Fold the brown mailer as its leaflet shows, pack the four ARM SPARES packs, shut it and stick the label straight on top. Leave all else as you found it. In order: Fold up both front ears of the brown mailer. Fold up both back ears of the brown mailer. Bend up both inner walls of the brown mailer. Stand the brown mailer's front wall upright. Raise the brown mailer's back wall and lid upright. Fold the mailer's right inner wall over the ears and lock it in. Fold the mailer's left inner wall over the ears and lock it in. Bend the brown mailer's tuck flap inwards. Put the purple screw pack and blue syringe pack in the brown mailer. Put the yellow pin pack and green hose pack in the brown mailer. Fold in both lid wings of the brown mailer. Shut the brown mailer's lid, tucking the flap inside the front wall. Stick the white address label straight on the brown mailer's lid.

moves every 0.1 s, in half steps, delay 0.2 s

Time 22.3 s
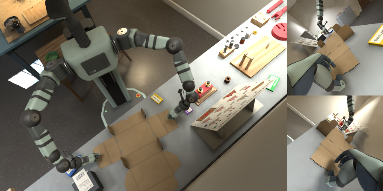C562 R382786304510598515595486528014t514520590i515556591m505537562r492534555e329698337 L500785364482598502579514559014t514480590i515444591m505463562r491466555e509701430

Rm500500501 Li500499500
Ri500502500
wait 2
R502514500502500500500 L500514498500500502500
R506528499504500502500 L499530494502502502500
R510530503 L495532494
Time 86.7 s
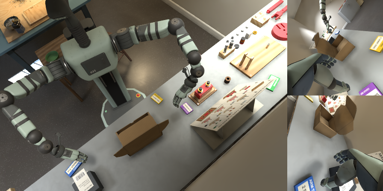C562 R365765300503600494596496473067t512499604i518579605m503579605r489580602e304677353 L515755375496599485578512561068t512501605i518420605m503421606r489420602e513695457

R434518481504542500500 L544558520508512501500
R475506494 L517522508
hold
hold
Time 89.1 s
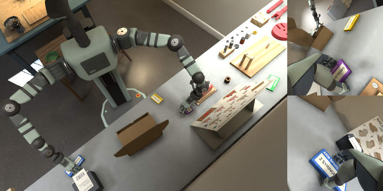C562 R352789293501600497580497440067t512499604i518578605m503578605r489578602e302692349 L523788377500600496584503554069t511502604i518422605m503420605r489421602e511705437

R498510502t501514500i500494500m500495500r500495500 L500512504t501485501i500506500m500512500r500505500
Ri500495500m500495500r500495500 L500512502i500506500m500505500r500505500
Rt501506501i500499500m500499500 Li500505500m500504500r500504500
Rt501512501i500496500m500497500 Li500505500
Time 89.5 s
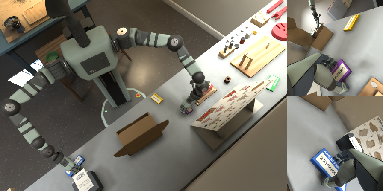C562 R351789293501600498580498440054t512502604i518568605m503569605r489569602e302692349 L523788378500600496584502555058t511500604i518429605m503432605r489431602e511705436

Rt501519499i500492499m500496499 Li500505500
Rt502523499i499491499m500495499
R500510502r500496500 Lt501494501i500503500m500501500
Rt502522499i500492499m500496500r500494500 Lt502487501i500506500m500503500
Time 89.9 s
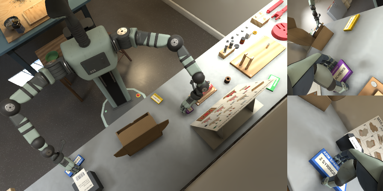C562 R351789293501600498580498440048t512503604i518562605m503565605r489566602e302692349 L523788378500600496584502555055t511500604i518431605m503434605r490434602e511705436

Rt502522498 Lt502480500i500510499m500505499
Rr500498500 Lt502479499
Rt502523498i499492499r500498500 Lt502479499m500503499
Lt502479498i500505499m500504499r500506500
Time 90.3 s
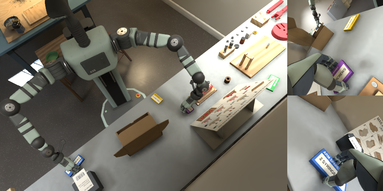C562 R351789293501600498580498440045t512504604i518562605m503563605r489562602e302692349 L523788378500600496584502555049t511498605i518437605m503437605r490434602e511705436

Li499506499m500505499r500507500
Ri500492498 Lt502479498
R500502502 L494504501t502478498i500507499m500505499
R502458502 L494462501i500507499
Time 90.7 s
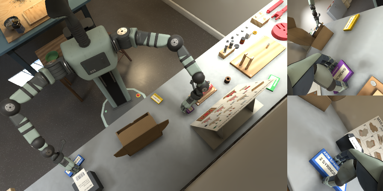C562 R351789293501600498580498440045t511504604i517561605m503562605r489562602e302692349 L524788378500600496584502555046t511497604i518438605m503439605r489439602e511705436

R506406503 L490414501498500502500
R528376515498494498500i500489498m500495499r501497499e477444534 L466388497494500499500
R551382531498486500500 L437396494492502497500i500509499m501506499r500503499
R574396537498480500500 L412420483491504495500
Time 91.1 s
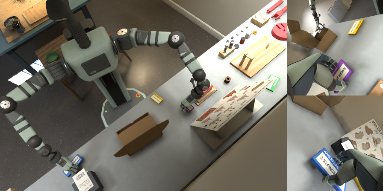C562 R353777292502600497580497440044t513506605i517563605m503564605r489563603e299687352 L522778376499600496584503555045t513495604i518438605m503438605r489439603e511700439

R588410535498478500500 L401442472491502495500e503492532
R594428535496472502500 L392460465489502495500t499480498m500507498e502504518
R594446537494460503500t499520498 L389472461489500495500
R588474539492442501500 L389484453492500497500
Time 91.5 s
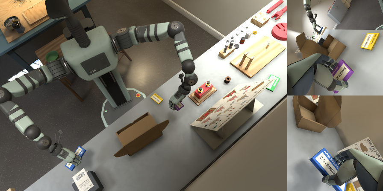C562 R369757300502600496588496453044t513506605i518563605m503563605r490563602e301676356 L504762372503599489585503553045t513495604i518437605m504438605r489439602e512694449

R582500538492426499500 L390494443494500499500t499481499i500508498m500506498
R578522532492418499500 L393504432t499482499
R575530529490416499500 L398510428
R575532531490416499500 L400514428t499480499e474510406
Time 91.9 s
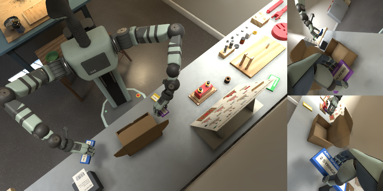C562 R387753307504600491600495495044t512506605i518563605m503563605r490563602e312670352 L481760361506599484585503553045t512496604i518438605m503438605r489439602e512693445

R569528531490420499500 L407522433t499479499e466514405
R545516524494448499500 L428552447507500505500e463530409
R515506513 L454582462513500511500t500479498i499508499
L476594480515500511500
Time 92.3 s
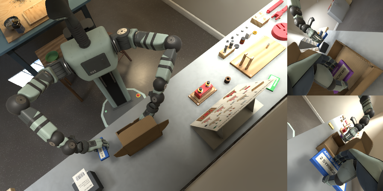C562 R403759312510599489586497551044t512506605i518563605m503563605r490563602e331672344 L462764346506599485585503552045t512496605i518438605m503438605r489439602e507694426

L491586493513502509500
L502570500
R500498502 L504556502
L502532502
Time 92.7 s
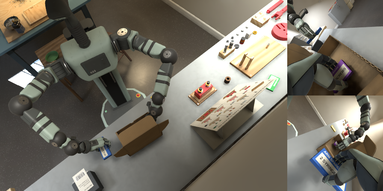C562 R403759313511599489584496554044t512506605i518563605m503563605r490563602e334673343 L457782342499600496585503552045t512495605i517437605m503438605r489438602e501702414

hold
Lt502479498m500506499
hold
hold
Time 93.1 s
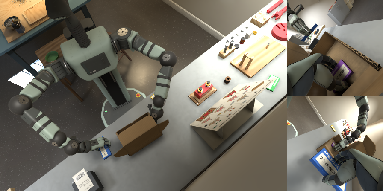C562 R403759313511599489584497553044t512506605i518563605m503563605r490563602e334673343 L458787342499600496585503552045t511495604i517438605m503438605r489439602e499706412

hold
L500508504t500489500i500504499m500503499r500501500
Lt499500500i500501500m501500500r500499500
Rt498520497m501495498r500498500 Lt500501500i500499500m500499500
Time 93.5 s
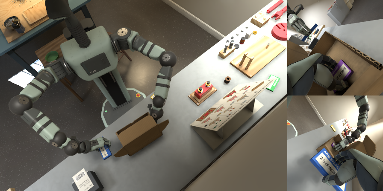C562 R403759313511599489584497553044t512506605i518563605m503563605r490563602e334673343 L458787342499600496585503552045t513495604i517437605m503438605r489439602e499706412

L501496506m500499500r500499500
L501452508494498497500t500501500i500499500m500499500r500499500e516480518
L501400512485498493500i500499500m500499500r500498500e526452540
Rt501520498i500490498r500496499 L513374525481500490500t500504500i500495500m500495500r500495500e530434555
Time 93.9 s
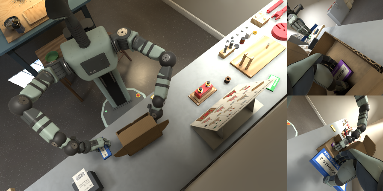C562 R403760313511599489584496553044t511506604i518563605m504564605r490564602e334673343 L458787342500600496585502552049t512498604i517436605m503437605r489437602e499706412

L530382541485500491500t500506500i500488500m500488500r500489500e531442567
L560416558491500495500t500504500m500488500r500488500e535464583
R507500505 L586452572t501500500
R544504522 L597468581500498500500t500497500
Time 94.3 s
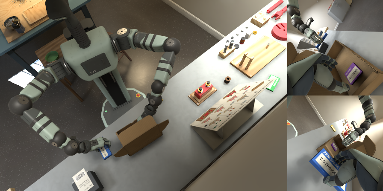C562 R403759313511599489584496553044t511506604i518563605m504563605r490564602e333673343 L462763347506599484585503553062t512502604i517428606m503428606r489429603e505695423

R585508544t502520498r500497500e551510491 L591464583502488502500t500497500
R606510558e567512491 L564452574503462506500t500497500
R607510560498500500500e574514495 L536444561503434510500
R604512558 L515434551503418512500
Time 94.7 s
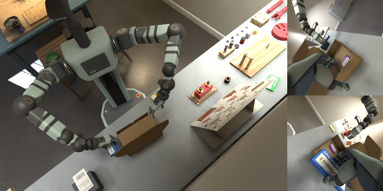C562 R415761318511599489584497554044t511506604i518563605m504563605r490564602e339674342 L480755363506599485581504558064t513500604i517424605m503423605r489423602e512692445

R598524552502500500500 L507428548503414512500t500499500
R576554537508500503500 L502428544503416512500
R548586519515500509500 L502434540503422512500
R523594506517500508500 L500456524501448508500
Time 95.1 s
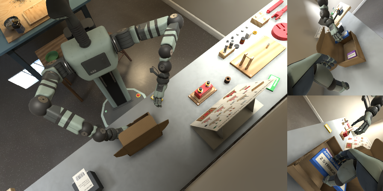C562 R436765330510599490584497554044t512506604i518563605m504563605r490564602e355677342 L484742374505599490536507593063t513499604i517424605m503423605r489423602e512693463

R508584499513500507500
R500568498506500503500
R500552500
R496530500
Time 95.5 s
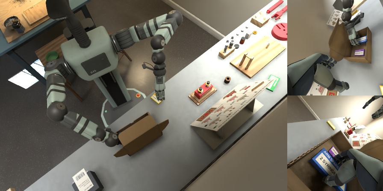C562 R441783331504600500584497553044t512506604i518563605m504563605r490564602e367692340 L485735378503600492506508600062t513498604i517424605m503423605r489423602e511690467

hold
Rt502521498i499491499m500496500r500497499
R496504500
hold
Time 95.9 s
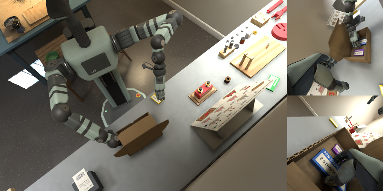C562 R441788331504600500584497554044t511506604i518562605m504563605r490564603e369697340 L485735379503600492506508599062t513498604i517424605m503423605r489423602e511690467

hold
L496498500
hold
Rt502519498i500491498r500498500 L496496500
hold
L496498500
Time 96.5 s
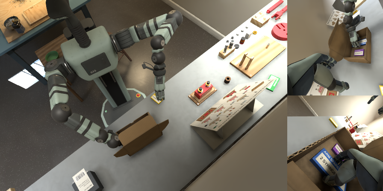C562 R441788331503600500584497554044t512506604i518563606m504564605r489564602e369697340 L484735378503600492507508600062t513498604i517424605m503423605r489423602e511690467

Rt501519498
Rt501510499i500496499m500498499r500499500
R496506502t501500500i500500501m500499500r500499500
Rt500499500i500501500m500501500r500501500
R494504501
R492476501498500498500t500499500i500501500m500501500r500502500
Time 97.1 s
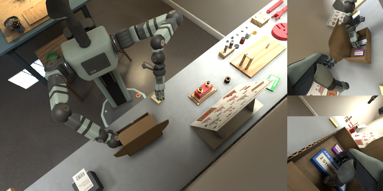C562 R442788331504600500584497554046t512505604i518564606m504564605r489564603e369697340 L484735378503600492507508599062t513498604i517424605m503423605r489423602e511690467

R490430505491500493500i500501500m500501500r500502500
R484390504485500489500t500495500i500505500m500505500r500505500e450414501
R470380501483500490500t501493500i500511500m500511500r500511500e436410506 L496496504500500500500
R446400485487500491500t501495501e430428507
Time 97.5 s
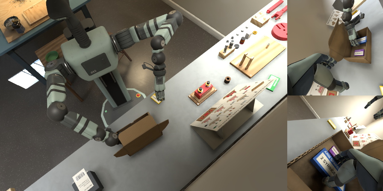C562 R441779331506600496584497554050t512503604i518566606m504566605r489566603e367692340 L485735378503600492507507600062t513498604i517424605m503423605r489423602e511690467

R418438464t501500501
R396470448t500503500 L496500498
R387484441t500504500
R386482449502502500500
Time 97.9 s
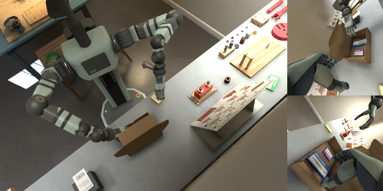C562 R428762326511599488584497554065t513498605i518576606m503576605r489577603e352676342 L484735379503600492507507600062t513498604i517424605m503423605r489423602e511690467

R386476465502506502500
R398462500506514503500
R418448546511524507500
R436444581511530507500e411456553
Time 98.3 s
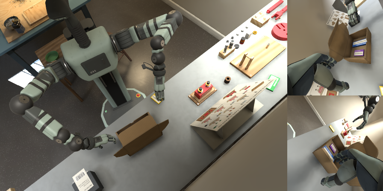C562 R405758317511599489586496551062t513501605i518576606m503576605r489577603e335672343 L484735378503600493507507600062t513498604i517424605m503423605r489423602e511690467

R442454598507534507500e406466562
R454470583503528506500
R476488545
hold
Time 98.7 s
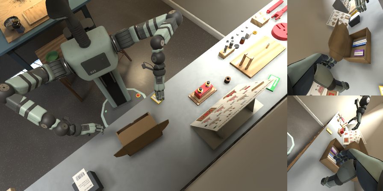C562 R392748333505600493595498531062t513501605i518576606m503576605r489577603e316664354 L484735378503600492507507600062t513498604i517424605m503423605r489423602e511690467

R502502498502500500500
hold
hold
hold
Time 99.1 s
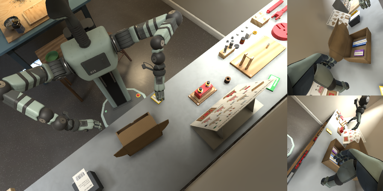C562 R391747336504600494596498528062t513501605i518576606m503576605r489577603e311663357 L484735378503600493507507600062t513498604i517424605m503423605r489423602e511690466

R496498504
R496498502
R496498502
hold
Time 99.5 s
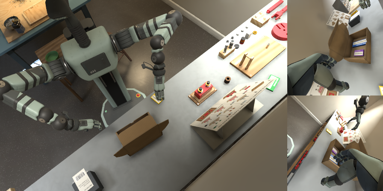C562 R390747336504600494596498528062t513501605i518576606m503576605r489577603e311663358 L484735378503600492507507600062t513498604i517424605m503423605r489423602e511690467

hold
hold
B500502500
B498507499
B496514497
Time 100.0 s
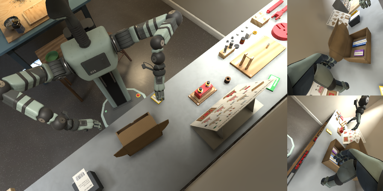C562 R390747336504600494596498528062t513501605i518576606m503576605r489577603e310663358 L484735378503600493507507600062t513498604i517424605m503423605r489423602e511690466

B493523496
B491531494
B488539493
B487545492
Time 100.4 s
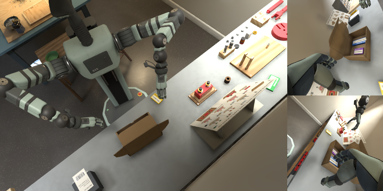C562 R394747341504600494596497527062t513501605i518576606m503576605r489577603e314663362 L488735381504600493507507599062t513498604i517424605m503423605r489423602e515690469

B485551491
B484556489
B482561488
B482565487
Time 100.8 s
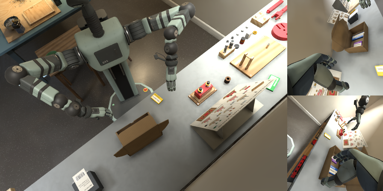C562 R407747354504600494597498525062t513501605i518576606m503576605r489577603e326663376 L502735393503600492510507599062t513498604i517424605m503423605r489423602e530690479

B481568487
B480569487
L502500502 B480569487
B480568487
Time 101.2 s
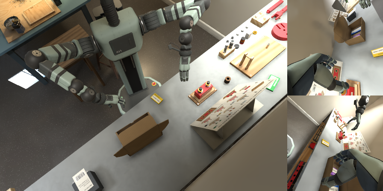C562 R424747372504600494598498521062t513501605i518576606m503576605r489577603e344663397 L521735407503600492514507599062t513498604i517424605m503423605r489423602e552690492

B481567487
B482565488
B483561489
B484556490
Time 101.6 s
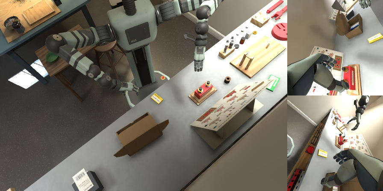C562 R444747390503600494598498517062t513501605i518576606m503576605r489577603e364663418 L542735422502600492517507598062t513498604i517424605m503423605r489423602e575690505

B485551490
R494500501500500500500 B487545491
B489537493
B491530495
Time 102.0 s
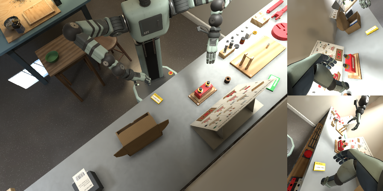C562 R461747404503600493599498514062t513501605i518576606m503576605r489577603e382663435 L560735433502600492520507598062t513498604i517424605m503423605r489423602e596690515

B493522496
B496514497
B498506499
hold
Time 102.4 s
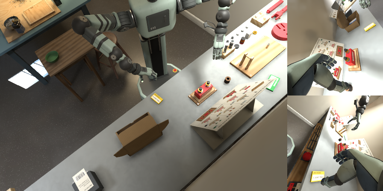C562 R469747411503600493599498513062t513501605i518576606m503576605r489577603e392663444 L568735438502600492522507597062t513498604i517424605m503423605r489423602e607690521

hold
hold
hold
hold
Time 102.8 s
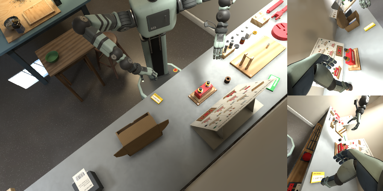C562 R469747411503600494599498513062t513501605i518576606m503576605r489577603e394663445 L568735438502600492522507597062t513498604i517424605m503423605r489423602e608690521

R508522479498474500500i500501500m500501500r500501500 L551502491500480500500t500503500i500496500m500497500r501496500
R514548456498450498500 L598506480500460502500t500506500i500493500m500494500r501493500
R520568444502438500500 L626510473502450502500t500506500m500494500
R522574443504438502500 L628510473502450502500
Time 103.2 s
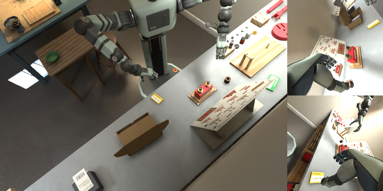C562 R470750409504600493597498524062t513501605i518577606m503577605r489577603e396663443 L575735437503600492513507599066t513500604i517421605m503421605r489421602e609690522

R519578448506440503500 L626506473502450502500
R516574456507446505500 L622506478502450500500
R510546475504466504500 L620510476500450500500
L618516472500452500500
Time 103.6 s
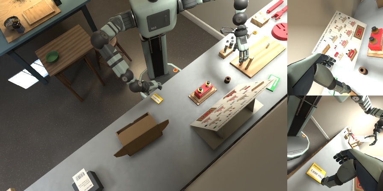C562 R474766397504600499577497563063t513501605i518577606m503577605r489578603e416673427 L601737431502600495477505597076t513505604i517417605m503417605r490417602e609691522

R496500500500498500500 L615522468500456500500
L611528465502460500500e491496433
L613536460502458500500
R498498500 L608544457500458500500
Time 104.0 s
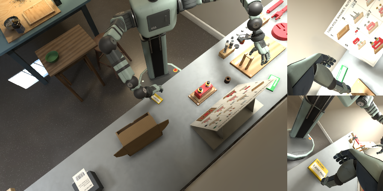C562 R475770395503600501570497571063t513501605i518577606m503577605r489578603e425679422 L627742425503600497446504584076t513505604i517417605m503417605r490417602e608689515

L594562458500466498500
L579582464500478498500
L559600470500486498500
L542604476498490500500
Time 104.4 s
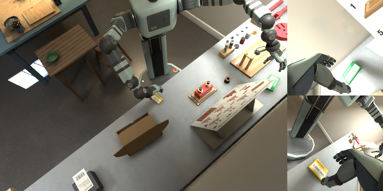C562 R475770395503600501570497571063t513501605i518577606m503577605r489578603e425679422 L649753417502600500426502567076t513505604i517417605m503417605r490417602e605691498

L518570484
L501528494
hold
L494496503500500498500
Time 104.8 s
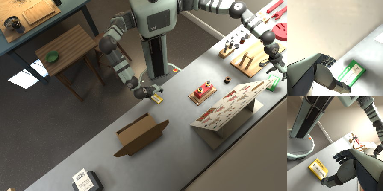C562 R475770395503600501570497571063t513501605i518577606m503577605r489578603e425678422 L657770412502600500422502562076t513505604i517417605m503417605r490417602e599701484

hold
hold
hold
hold
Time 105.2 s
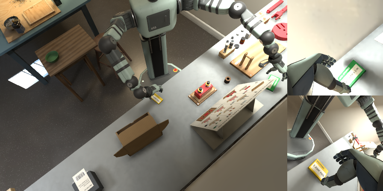C562 R475769395503600501570497571063t513501605i518577606m503577605r489578603e425678422 L657770412503600500422503563076t513505604i517417605m503417605r490417602e599702483

R498500502
R498500500
hold
hold
hold
